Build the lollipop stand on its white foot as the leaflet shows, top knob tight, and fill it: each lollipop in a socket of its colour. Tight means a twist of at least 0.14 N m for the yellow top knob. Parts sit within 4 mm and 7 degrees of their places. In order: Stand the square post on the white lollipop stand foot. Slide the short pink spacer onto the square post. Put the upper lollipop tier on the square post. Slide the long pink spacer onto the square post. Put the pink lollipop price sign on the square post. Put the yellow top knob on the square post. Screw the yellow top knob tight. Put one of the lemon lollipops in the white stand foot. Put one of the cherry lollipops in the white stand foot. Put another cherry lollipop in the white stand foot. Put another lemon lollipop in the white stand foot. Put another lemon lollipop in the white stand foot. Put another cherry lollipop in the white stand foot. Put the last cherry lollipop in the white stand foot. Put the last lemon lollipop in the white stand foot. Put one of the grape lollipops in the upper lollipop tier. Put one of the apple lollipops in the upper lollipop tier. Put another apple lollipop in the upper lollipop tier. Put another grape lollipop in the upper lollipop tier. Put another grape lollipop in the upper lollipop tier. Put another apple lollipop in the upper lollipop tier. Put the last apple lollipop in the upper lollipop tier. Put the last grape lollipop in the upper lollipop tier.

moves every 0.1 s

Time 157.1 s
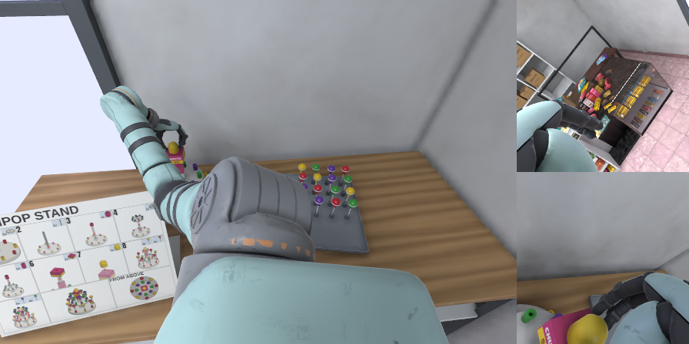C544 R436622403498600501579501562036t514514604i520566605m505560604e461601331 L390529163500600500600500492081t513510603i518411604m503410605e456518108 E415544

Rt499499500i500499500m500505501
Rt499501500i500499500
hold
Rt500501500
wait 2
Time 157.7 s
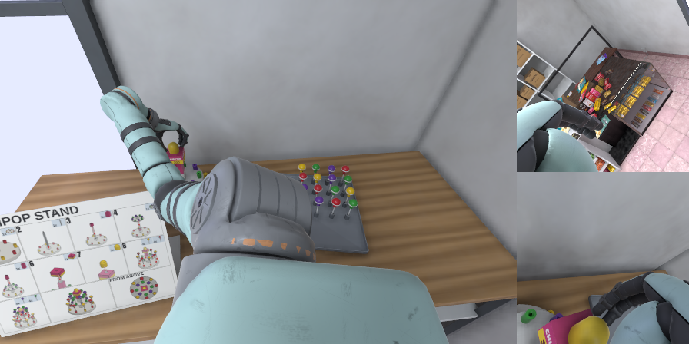C544 R436622403498600501579501562038t513514604i520565605m505564605e461601331 L391529163500600500600500492081t513510603i518411604m503410605e456518108 E415544

R501498500500491500500t500501500i500499500m500499500
R501498500501480500500t500506500i500497500m500497500
R501498500501470500500t500502500i500499500m500499500
R502499500501462500500t499500500e543517509
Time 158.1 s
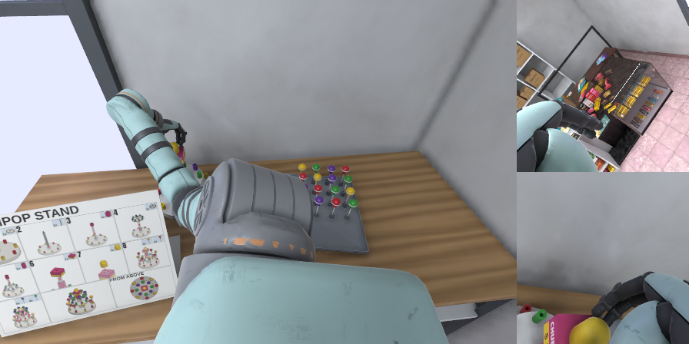C544 R436622403498600501553500585034t513517604i520563605m505563605e469606332 L391529163500600500600500492081t513510603i518411604m503410605e456518108 E415544

R502499500501458500500t500498500
R502498499501457500500
R501498499500456500500e551499516
R500498500500458500500t500502500i500497500m500497500
